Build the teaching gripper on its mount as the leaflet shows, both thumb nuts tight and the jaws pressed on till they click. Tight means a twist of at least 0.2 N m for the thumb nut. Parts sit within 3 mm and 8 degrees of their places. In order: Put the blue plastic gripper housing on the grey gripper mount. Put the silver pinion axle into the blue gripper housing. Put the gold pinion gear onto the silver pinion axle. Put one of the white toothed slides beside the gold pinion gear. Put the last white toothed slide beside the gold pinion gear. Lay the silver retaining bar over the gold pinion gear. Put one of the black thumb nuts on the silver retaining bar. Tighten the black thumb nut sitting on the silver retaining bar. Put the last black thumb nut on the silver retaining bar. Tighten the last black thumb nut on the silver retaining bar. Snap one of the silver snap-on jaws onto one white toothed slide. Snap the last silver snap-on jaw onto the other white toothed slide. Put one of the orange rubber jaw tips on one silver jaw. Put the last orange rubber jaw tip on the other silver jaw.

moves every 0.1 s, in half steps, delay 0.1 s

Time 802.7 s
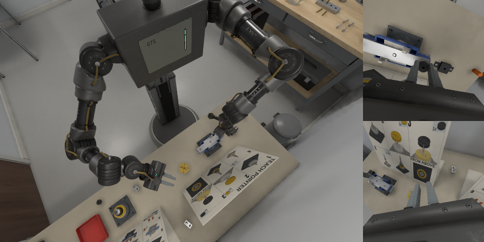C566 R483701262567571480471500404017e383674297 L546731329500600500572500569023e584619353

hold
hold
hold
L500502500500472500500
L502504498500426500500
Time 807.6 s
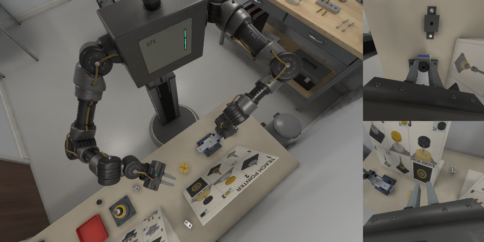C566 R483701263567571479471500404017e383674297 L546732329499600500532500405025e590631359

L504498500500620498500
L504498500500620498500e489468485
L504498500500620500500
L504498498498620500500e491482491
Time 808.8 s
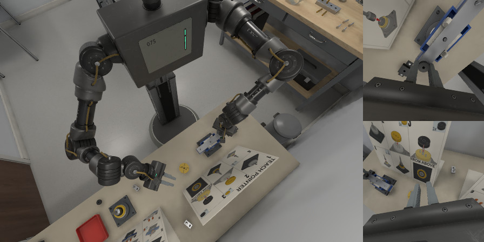C566 R483701262567571480471500404017e383674297 L547732330500600500418500557025e586623355

L500498498500620500500e504504504
L500498498500620500500
L500498498500622502500e504502504
L500498498500620502500
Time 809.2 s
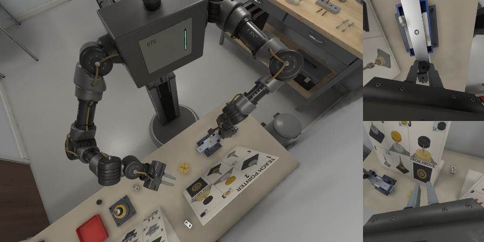C566 R483701262567571480471500404017e383674297 L547732329500600500488500599025e586623355

L500498500500618500500
L500498500500620500500
L500498500500592500500
L500498500500548500500
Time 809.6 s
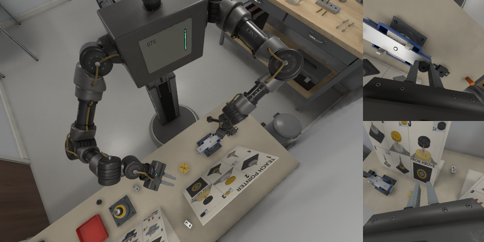C566 R483701262567571480471500404017e383674297 L547732329500600500563500577025e585621353

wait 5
L500496500
hold
hold
L500496502500500500510
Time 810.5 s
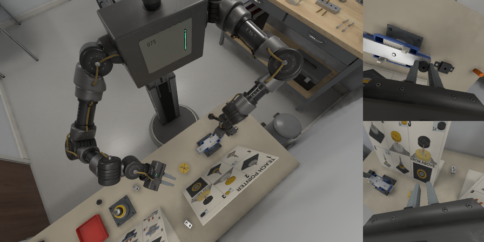C566 R483701262567571480471500404017e383674297 L547732329500600500572500569025e584619353

L500496502500500500508
hold
hold
L500500500500490500500
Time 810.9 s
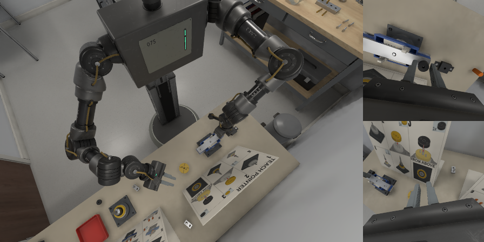C566 R483701262567571480471500404017e383674297 L547731329500600500572500569033e584619353

L500502500500450500500
L500502500500408500500
L500502502500384500500
L500500502500380500500
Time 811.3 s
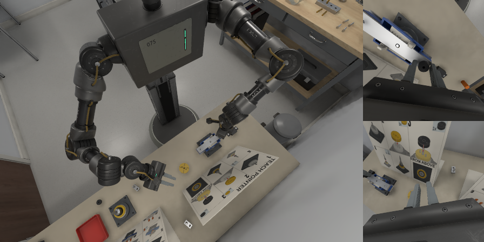C566 R483701262567571480471500404017e383674297 L547731329500600500537500593033e586621354

L502500500500380500500
L500500500500382500500
L500500500500382500500
L500500500500380500500
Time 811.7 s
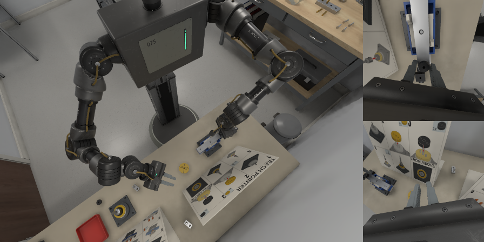C566 R483701262567571480471500404017e383674297 L547731329500600500456500590033e589627357

L500500500500380500500
L500500500500380500500
L500500502500380500500e503520508
L500500500502380500500
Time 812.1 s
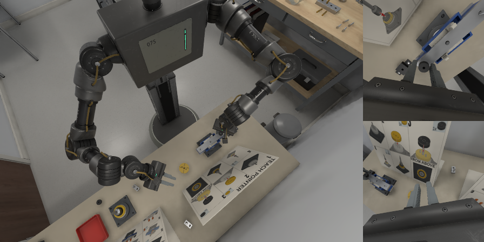C566 R483701262567571480471500404017e383674297 L547731329500600500404500528033e591633360

L500500500502380500500
L500500500500380500500e500516506
L500500500500380498500e500500500
L500500502500380500500
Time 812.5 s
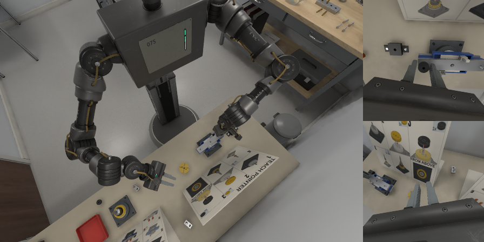C566 R483701262567571480471500404017e383674297 L547731329500600500415500447033e591637362

L500500500500382500500e500500500
L500500500500380500500e498498498
L500498500500382500500e496500496
L500500502500380500500e500496498
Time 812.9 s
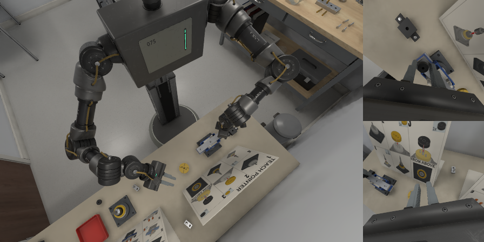C566 R483701262567571480471500404017e383674297 L547731329500600500482500402033e591637362

L500500500500380500500
L500500500500380500500e498500498
L500500500502380502500e500500500
L500498500500382500500e500500500
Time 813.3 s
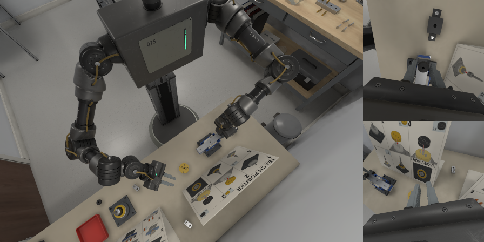C566 R483701262567571480471500404017e383674297 L547732329500600500561500420033e591637362

L500500500500378500500e500500500
L500500502500380500500
L500500500500380500500e502512506
L500500500500390500500
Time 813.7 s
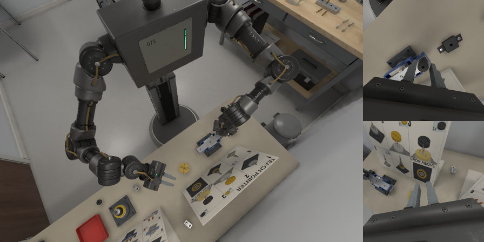C566 R483701262567571480471500404017e383674297 L547731329500600500598500481033e591637362

L500500500500432500500
L500500502500472500500
hold
L500500500500500500467
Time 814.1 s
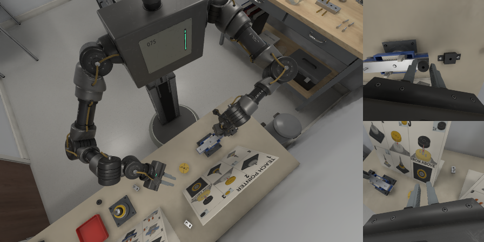C566 R483701262567571480471500404017e383674297 L547732329500600500594500533033e591640363

hold
hold
hold
L502500500500512500500
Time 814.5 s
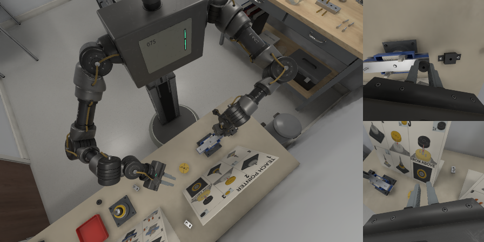C566 R483701262567571480471500404017e383674297 L547732329500600500595500533023e591640363

L502500500500552500500
L502500500500592500500e499478492
L502500500500616500500
L502500500500620500500
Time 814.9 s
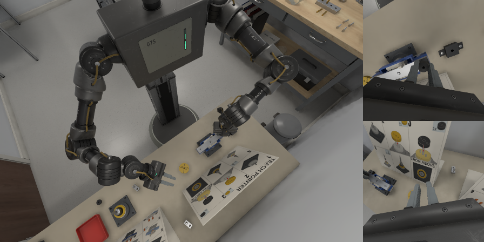C566 R483701263567571479471500404017e383674297 L546732329500600500600500491023e591638362

L502500500500622500500
L502500500500620500500e495470486
L502500500500622500500
L502500500500622498500
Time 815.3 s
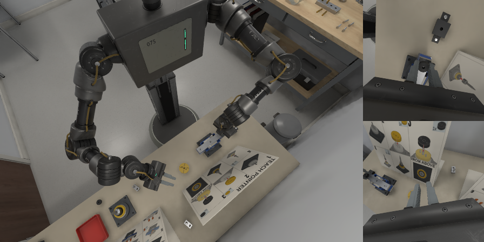C566 R483701263567571480471500404017e383674297 L546732329499600500560500420023e590634360

L502500500500620498500
L502498500498620500500e491470487
L502498500498622500500
L502498500500620500500
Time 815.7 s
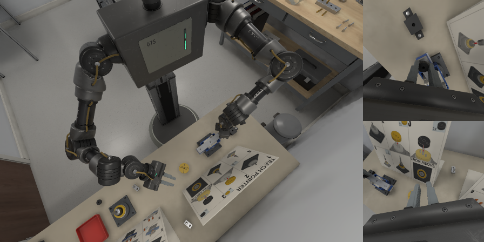C566 R483701262567571480471500404017e383674297 L546732329500600500481500402023e589628357

L502498500498620500500
L502498500498622500500
L502498500498622500500e496486494
L502498500498622500500e502502502
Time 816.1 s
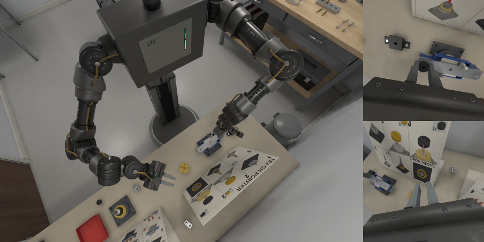C566 R483701262567571480471500404017e383674297 L546732329500600500415500448023e587624355

L502498500498622500500
L502498498500622500500e504502504
L502498498500620500500
L502498498500620500500e500498500
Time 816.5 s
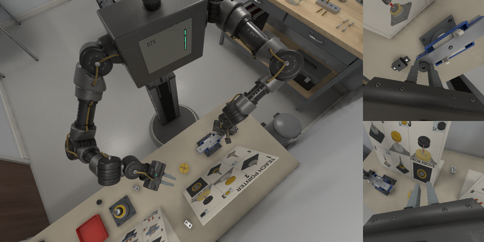C566 R483701262567571480471500404017e383674297 L547732329500600500404500529023e587623355

L502498500500620500500e502498502
L502498500500620500500e502500502
L502498500500622500500e500500500
L502498500500620500500e500500500
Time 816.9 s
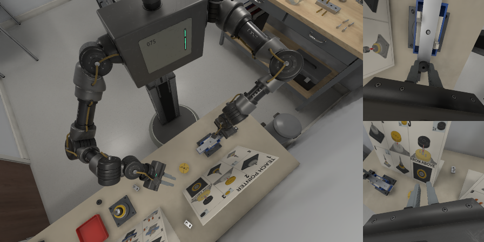C566 R483701262567571480471500404017e383674297 L547732329500600500448500586023e587624355

L500498500500620500500e502502502
L500498500500620500500
L500498500500620500500
L500498500500610500500
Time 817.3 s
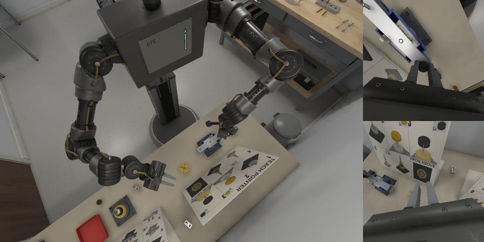C566 R483701262567571480471500404017e383674297 L547732329500600500539500592023e586623355

L500498500500568500500
L502498500500528500500
hold
hold
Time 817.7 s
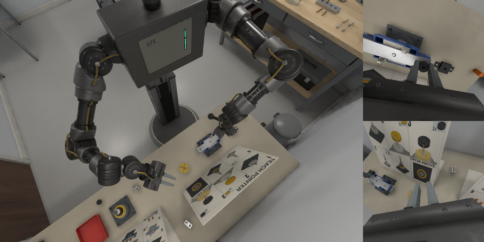C566 R483701262567571480471500404017e383674297 L547732329500600500573500569023e585620353

L502498500500498500510
hold
hold
hold
